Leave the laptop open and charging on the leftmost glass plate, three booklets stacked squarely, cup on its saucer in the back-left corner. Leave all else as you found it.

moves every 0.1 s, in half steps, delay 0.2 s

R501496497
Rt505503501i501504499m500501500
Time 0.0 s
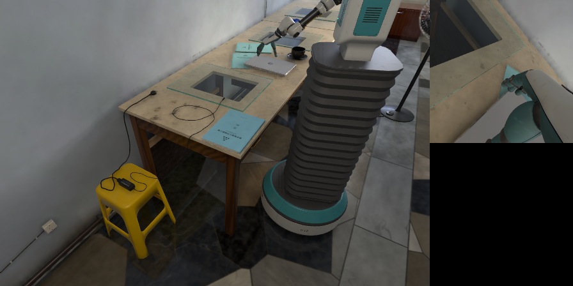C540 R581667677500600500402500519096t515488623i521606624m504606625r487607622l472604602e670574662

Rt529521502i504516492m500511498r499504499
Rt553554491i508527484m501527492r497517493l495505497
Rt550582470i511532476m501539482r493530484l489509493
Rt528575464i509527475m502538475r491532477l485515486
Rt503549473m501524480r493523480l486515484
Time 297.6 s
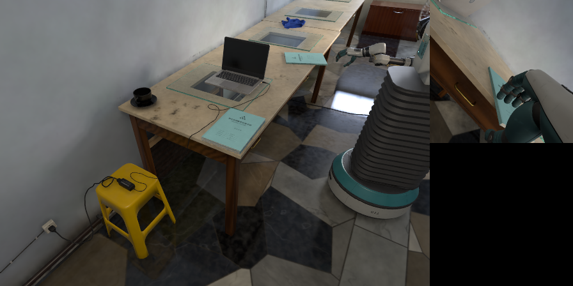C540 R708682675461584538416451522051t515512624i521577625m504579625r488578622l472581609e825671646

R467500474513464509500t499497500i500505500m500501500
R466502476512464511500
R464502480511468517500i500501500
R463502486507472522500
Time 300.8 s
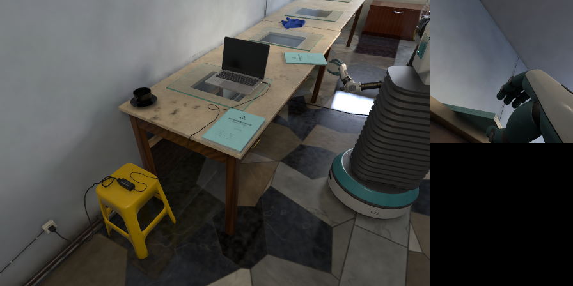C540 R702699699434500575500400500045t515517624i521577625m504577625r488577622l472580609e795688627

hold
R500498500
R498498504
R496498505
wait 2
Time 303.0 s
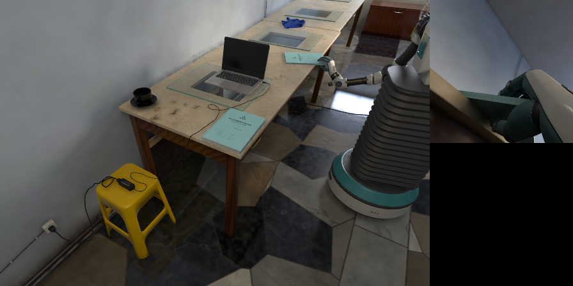C540 R687699716434500575500400500018t515530624i521563625m504564625r488565622l472567610e776686638

Ri500494500m500495500r500495500l501494500
Ri500499500m500495500r500495500l500494500
Rt500504500i500497499m500499500r500494500
Rt501517495i499491496m500497497r500497499
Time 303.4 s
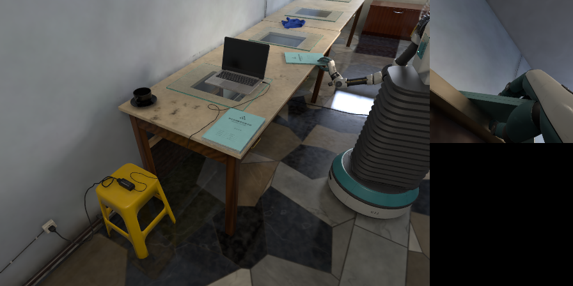C540 R687699716434500575500400500016t515527624i521558626m504558626r488558622l473558610e776686638

Rt503531489i499484493m500493496r500495498l501497499
Rt505536482i499480490m500490495r501493497
Rt504532484i499480490l501497499
Rt505533483i499478490m501489495l501496499
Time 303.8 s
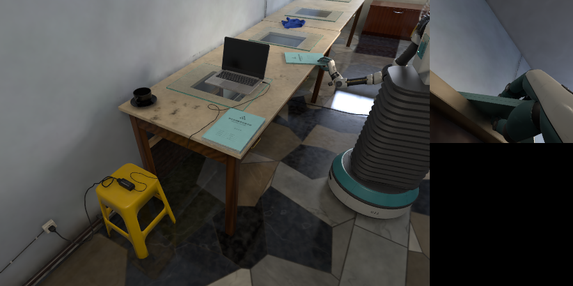C540 R687698716434500575500400500006t515535622i521556625m504557624r487556622l472556610e776686638

hold
hold
hold
hold
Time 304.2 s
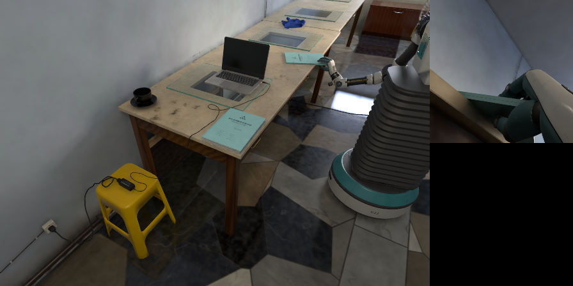C540 R687698716434500575500400500005t516535623i521555625m504556625r488556622l472555610e776686638

R500482500514500503500
R500464500530502507500
R499446498541504509500
R503446498539504509500
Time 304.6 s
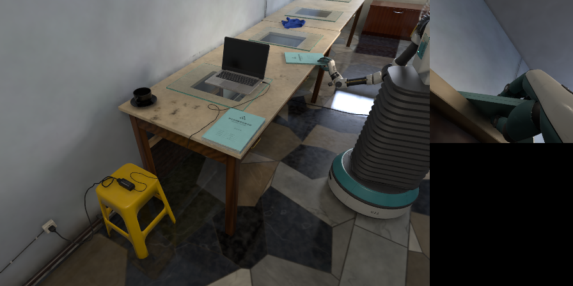C540 R687696716434492575501400491004t517535623i522555625m504554624r488554621l473553609e773685640

R522452498531500509500t501533483i497476487l500499500
R546460497523494507500
R573468496515490505500
R594480495508488505500i498476488l501497499
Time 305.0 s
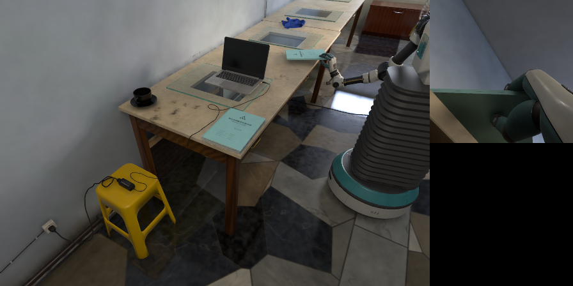C540 R691687716435474572505405470004t518536622i521556625m504554624r488553621l472554609e773684643

R600484494505486504500
R600484494503486505500t500533484r500497499
R598484495502486503500
R599486496503486505500
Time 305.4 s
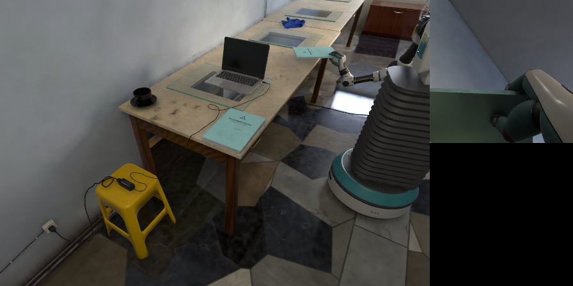C540 R710685715429473565508405469004t518536622i521556625m504554624r488553621l472553609e794682647

R599486496503486505500
R599486496503486505500
R598486495502486503500
R598486495503488505500t499533484r501496499
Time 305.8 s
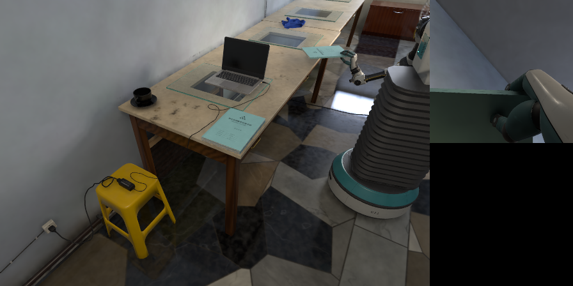C540 R727683715423473558511405470004t518536622i521556625m504554624r487553621l472553609e807677650

R598486495503488505500
R598488495503486505500
R599488496503486505500
R592488496503488505500
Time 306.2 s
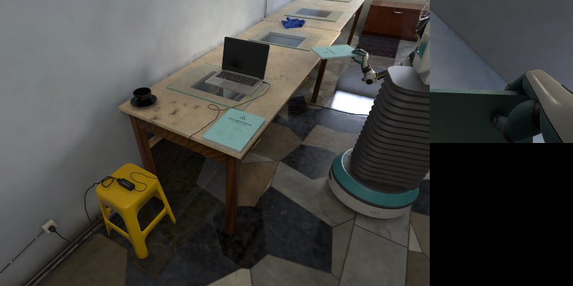C540 R746682714418473551514405471004t517536622i521556625m504554624r488553622l472553609e822668654

R560488498502492503500
hold
Rt498533484m500492496r500496498l502497499
hold
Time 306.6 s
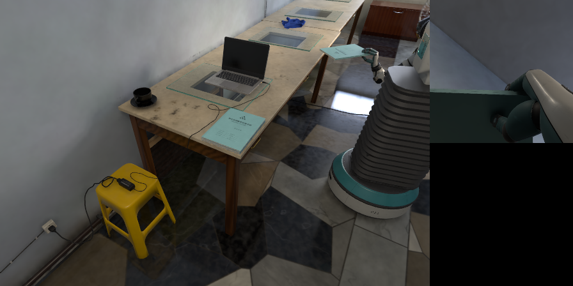C540 R762681713414473544516405472004t517536622i521556625m504554624r488552622l472553609e830659657

R497496499503502505500
hold
R499494498503500508500
hold
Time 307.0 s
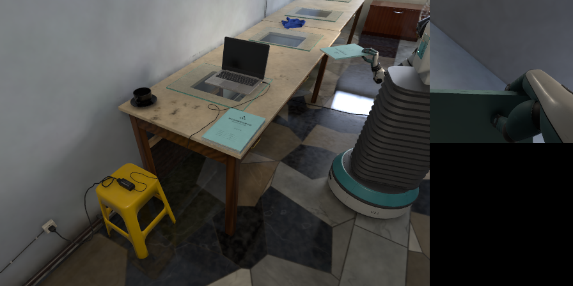C540 R761681713415472544516405472004t517535622i521556625m504554625r487552622l472553609e830660657

hold
Rt497533483i499475487
hold
hold
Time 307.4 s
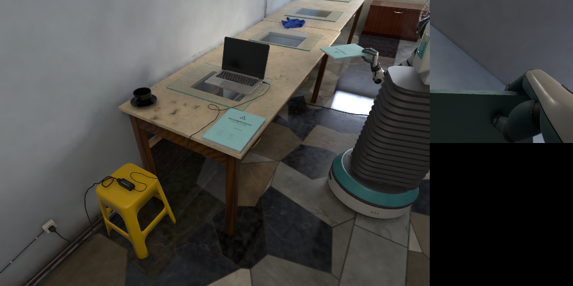C540 R762681713415471544517406472004t517535622i521555625m503554625r487552622l472553609e829661657

R498492497
hold
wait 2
Rt497532484i499475487l503497499 B501502503
B505507510
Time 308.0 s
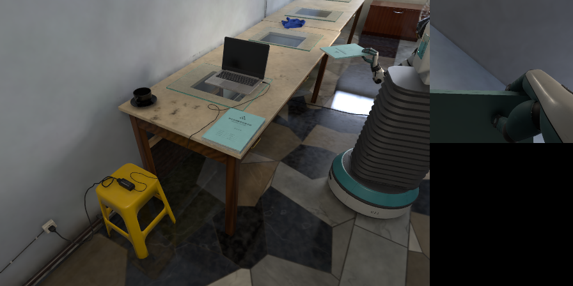C540 R761681713415471544518406472004t516535622i520555625m503554625r487552622l472553609e829660657

B511515521
B518524533
R491492494 B523532545
B527539555
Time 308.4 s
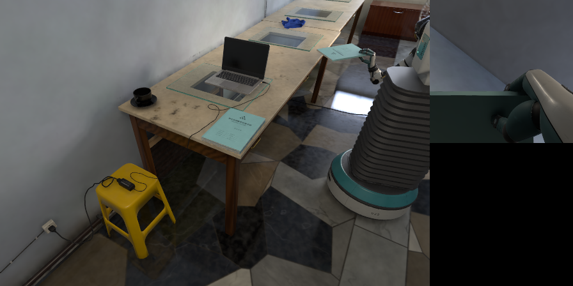C540 R749681708413471539519406473005t516535623i521555625m503554625r487553622l472554610e819660655

B531545563
R501492497503500505500 B534550569
B536555575
B537557579
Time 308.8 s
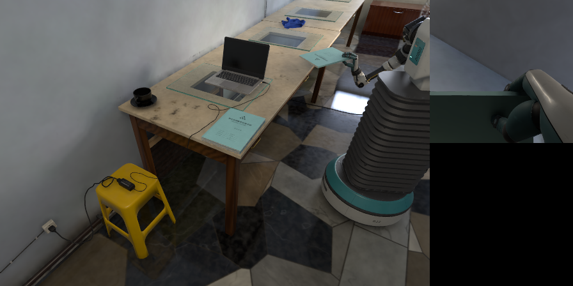C540 R713681690408471526523406476005t516535623i521555625m503554625r487553622l472554610e795660650

B538558581
R502494499 B539560582
B539559581
B537556577
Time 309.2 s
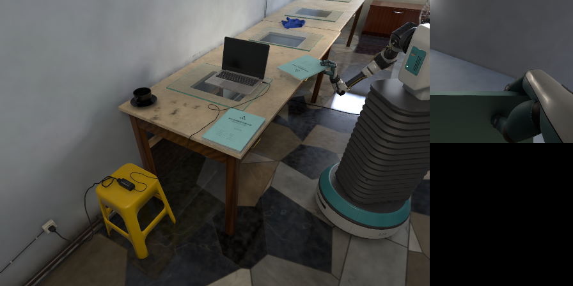C540 R659681648404471501529406482005t516535623i521555625m503554625r487553622l472554610e745661628

B534551571
Rt496533484l502496498 B531547565
R506494501500500504500 B528540557
B524534549
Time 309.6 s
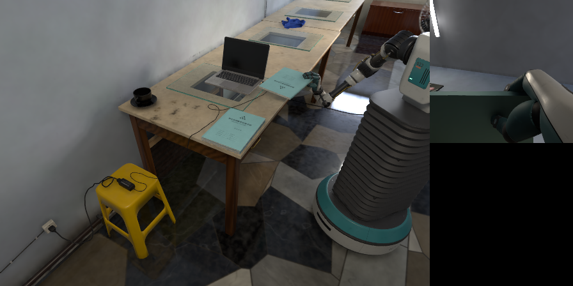C540 R627681608406471483532406488005t516535623i521555625m503554625r487553622l472554610e719661608

B519527538
B513519527
B508511515
B504504504
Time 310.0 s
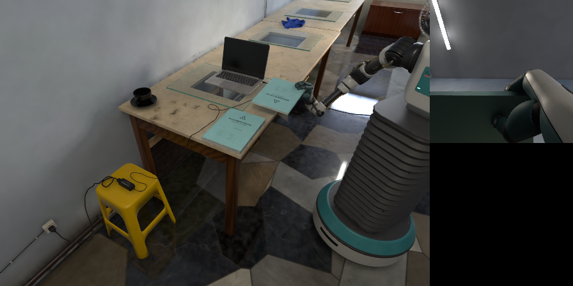C540 R610681578409471470533406492005t516535623i521555625m503554625r487553622l472554609e699661588

B507504500
B516508499
B526514500
R496490486499500503500 B535519500
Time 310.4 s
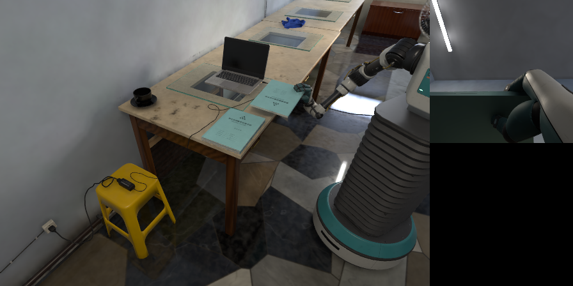C540 R608681574410470469533406493005t516535623i521555625m503554625r487553622l472554609e695661583

B542524500
B548527499
B552529500
R500494500 B555530500
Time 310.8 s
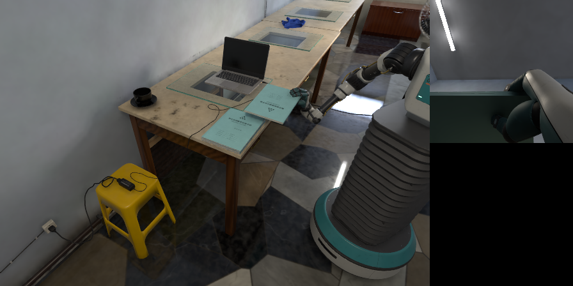C540 R598681558410471469533406493005t515535623i521555625m503554625r487553622l472554609e687660570

B556531500
B555531500
Rt495533484 B553530500
B549527500
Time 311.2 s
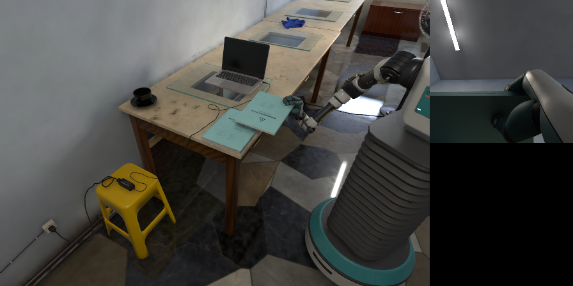C540 R584681536409471469533406493005t515535623i521555625m503554625r487553622l472554609e673661548

B544524499
B538521499
B530517500
B522512500
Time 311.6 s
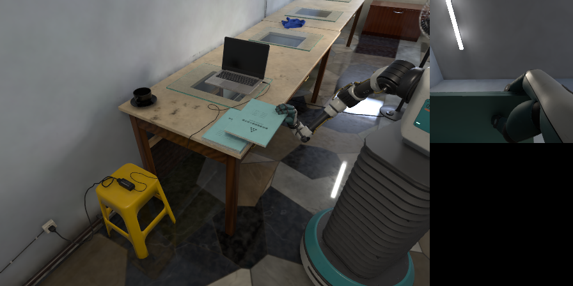C540 R571681516409471469533406492005t515535623i521555625m503554625r487553622l472555609e660661528

B512507500
hold
hold
hold
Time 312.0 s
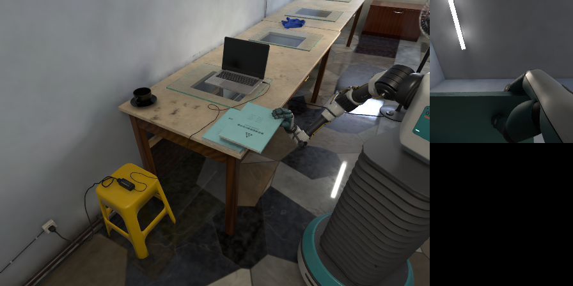C540 R566681509409471469533406493005t515534623i521555625m503554625r487553622l472555610e654661518

hold
hold
hold
hold
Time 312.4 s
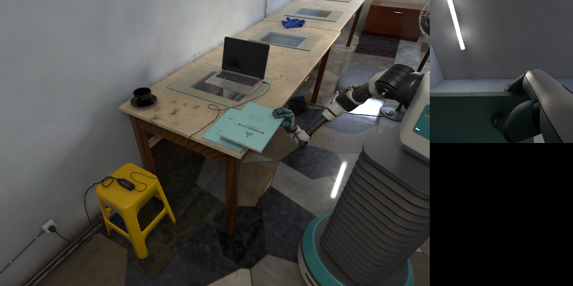C540 R567681509409471469533406493005t515534623i521555625m503554625r487553622l472555610e654661519

hold
R484514505497500502500
R470532509497500499500
R466542510495500496500
